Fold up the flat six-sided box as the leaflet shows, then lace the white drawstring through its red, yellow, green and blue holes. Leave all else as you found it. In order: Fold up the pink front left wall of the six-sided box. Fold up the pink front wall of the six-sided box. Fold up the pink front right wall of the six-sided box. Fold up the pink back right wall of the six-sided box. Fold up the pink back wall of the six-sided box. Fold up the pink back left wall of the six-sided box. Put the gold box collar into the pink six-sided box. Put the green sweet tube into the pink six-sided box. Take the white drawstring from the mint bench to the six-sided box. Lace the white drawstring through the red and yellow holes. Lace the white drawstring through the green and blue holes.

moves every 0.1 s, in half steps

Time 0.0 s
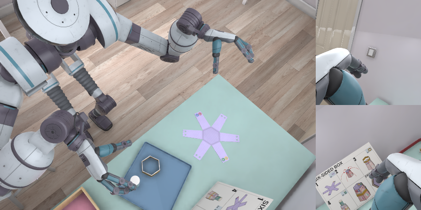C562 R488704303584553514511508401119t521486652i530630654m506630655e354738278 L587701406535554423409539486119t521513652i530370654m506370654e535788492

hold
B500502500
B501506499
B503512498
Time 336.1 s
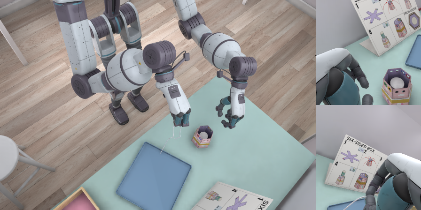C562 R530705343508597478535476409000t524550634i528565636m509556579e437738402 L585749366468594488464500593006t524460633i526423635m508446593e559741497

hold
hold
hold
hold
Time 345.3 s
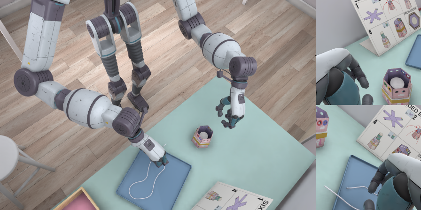C562 R513767329505600493577492437006t524539633i526577635m508554593e384726395 L585749366468594488464500593006t524460633i526423635m508446593e559741497

R533510552508476504500
R518504529506486502500
hold
hold
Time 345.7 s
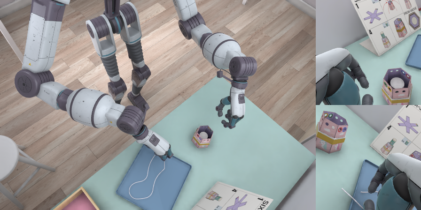C562 R516768334504600497583495444006t524539633i526577635m508554593e386725393 L585749366468594488464500593006t524460633i526423635m508446593e559741497

R496516502502502500500t500501500i500499500
R494532506502504502500t500501499i500498499m500500499
R492540508502504502500t500501500i500499500m501500500
R494532506502504502500t500501499i500498499
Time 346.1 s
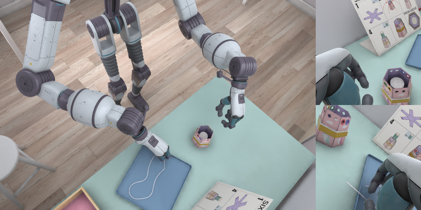C562 R515775335503600498581496442005t524540633i526576635m509554593e386727395 L585749366468594488464500593006t524460633i526423635m508446593e559741497

R496518504t500504499i500496499m500500497
R498506502500502500500t500500501i500499500m499500500
Rt500502500i500498500m500500499
Rt500499501i500502501m500500502
R500502500
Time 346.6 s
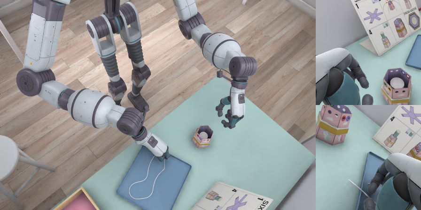C562 R515776336503600499581497441002t524542633i527574635m509554592e386728396 L585749366468594488464500593006t524460633i526423635m508446593e559741497

R500506500
R500508500t500499500
R500510500
R500510500
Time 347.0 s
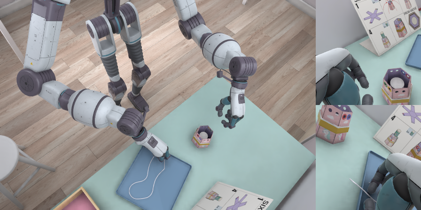C562 R515777336503600499581497441004t524541633i527576635m508554593e386728396 L585749366468594488464500593006t524460633i526423635m508446593e559741497

R500512500
R500510500
R500500500
Ri499501501
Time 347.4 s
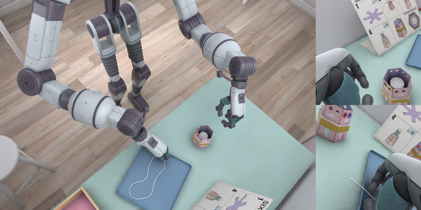C562 R515778336503600499581497441004t524541633i527575635m508554593e386728397 L585749367468594488464500593006t524460633i526423635m508446593e559741497

R500500500
hold
hold
hold
R498502500
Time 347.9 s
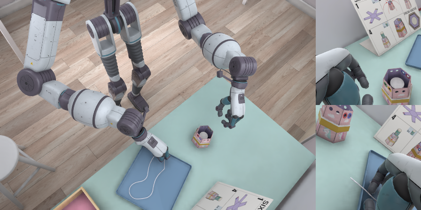C562 R515778336503600499581497441004t524541633i526576635m508554593e386728397 L585749366468594488464500593006t524460633i526423635m508446593e559741497

R498504500498500500500t500502500i500499500
R500506500t500505500i501495500
R500506500
R500506500t500504500
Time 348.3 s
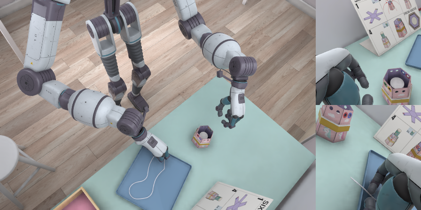C562 R514778336503600498581496441000t524544633i527572635m508554593e386728397 L585749366468594488464500593006t524460633i526423635m508446593e559741497

Ri500496501
R500506500t500502501i500496501
Rt500503501i500496501
Ri500496501
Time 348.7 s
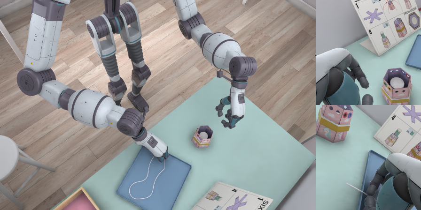C562 R515778336503600498581496441000t524547633i528567635m508554593e386728397 L585749366468594488464500593006t524460633i526423635m508446593e559741497

Rt500504500i501496500
Rt500504500i501496500
Rt500505500i501496500
Rt500500499i499500500
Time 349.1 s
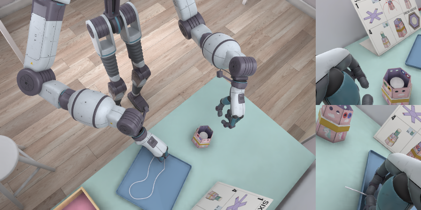C562 R514778336503600498581496441000t524550634i528565635m508554593e386728397 L585749366468594488464500593006t524460633i526423635m508446593e559741497

R500506500t500504497i500496498m500500498
R500494500t501508496i501493496m500499496
R500476500t502510495i502491495
R500464498m500500496
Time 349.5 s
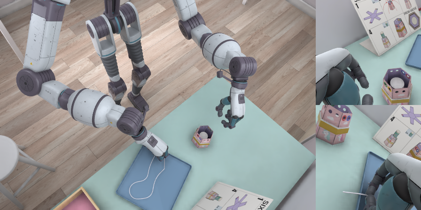C562 R514775336503600498581496441000t524550633i529564635m508553589e386728396 L585749366468594488464500593006t524460633i526423635m508446593e559741497

R500462500m500500496
R500466500m500500496
R500470500m500500496
R500480500m500500496
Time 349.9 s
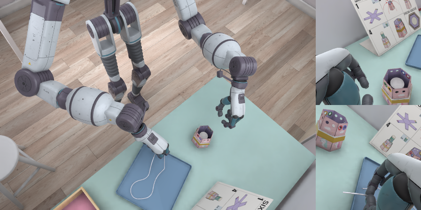C562 R514768336503600497581496441000t524550633i529564635m509554584e385726394 L585749366468594488464500593006t524460633i526423635m508446593e559741497

Rm500500496
Rm500500496
Rm500501497
hold
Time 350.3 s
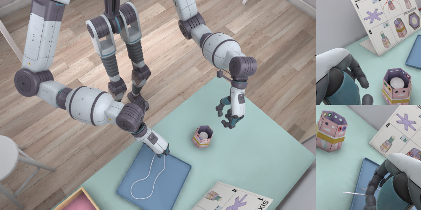C562 R514768336503600498581496441000t524550633i529564635m509554579e385726394 L585749366468594488464500593006t524460633i526423635m508446593e559741497

Rm500502499
R506498500504504498500
R516494501512510491500
R526488500517516487500
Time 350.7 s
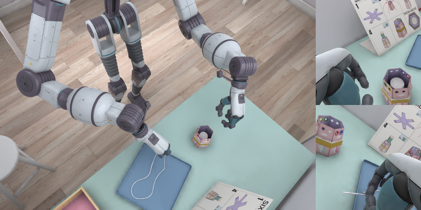C562 R517767336507600503577496437000t524550633i529564635m509556579e386727395 L585749366468594488464500593006t524460633i526423635m508446593e559741497

R532484500521520485500
R536482500521522483500
R536484500521522483500
R534486502523522481500
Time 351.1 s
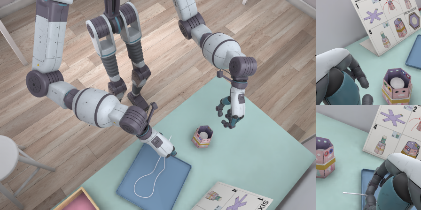C562 R525763337521596517566499425000t524550633i529564635m509556579e393731397 L585749366468594488464500593006t524460633i526423635m508446593e559741497

R534486502523524481500
R534488502521524483500
R534488504521522483500
R534492504517516485500
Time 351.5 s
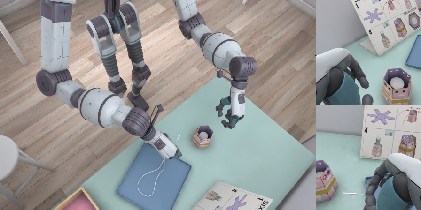C562 R533760338537589528553504415000t524550633i529564635m509556579e401736402 L585749366468594488464500593006t524460633i526423635m508446593e559741497

R536496506510510491500
R543500507504506496500
R547504509
R537506510
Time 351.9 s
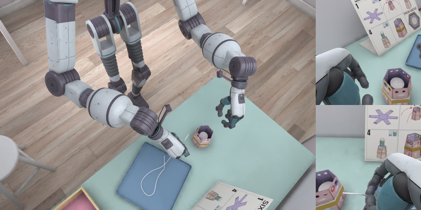C562 R542760339541586529550505414000t524550633i529564635m509556579e409739404 L585749366468594488464500593006t524460633i526423635m508446593e559741497

R518502505
hold
R498500498500500500500
hold
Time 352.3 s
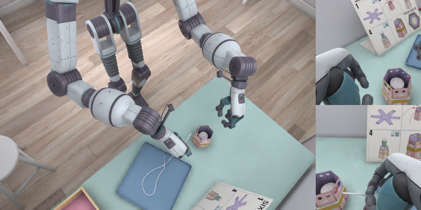C562 R543760340541587529550505414000t524550633i529564635m509556579e411739404 L585749366468594488464500593006t524460633i526423635m508446593e559741497

hold
hold
R504506502496506504500
R510514501493514510500
R516520501489518513500
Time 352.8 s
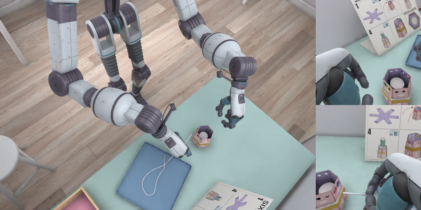C562 R544761339539589525546505411000t524550633i529564635m509556579e413740405 L585749366468594488464500593006t524460633i526423635m508446593e559741497

R520520501487520515500
R516520501487518515500
R514514501491514511500
R508508502494508506500
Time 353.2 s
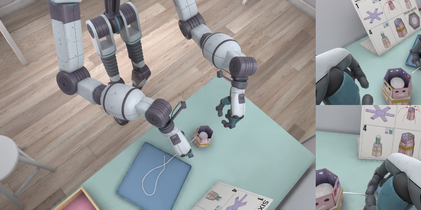C562 R547765339533593514534501406000t524550633i529564635m509556579e420743409 L585749366468594488464500593006t524460633i526423635m508446593e559741497

hold
hold
hold
R500500502
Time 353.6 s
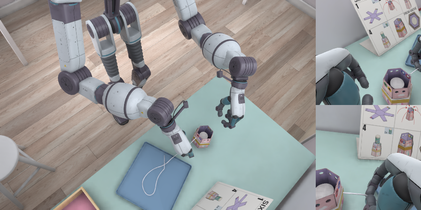C562 R547766339532594512533501406000t524550633i529564635m509556579e421743409 L585749366468594488464500593006t524460633i526423635m508446593e559741497

R502498504
R504496506
R506496508
R504496508
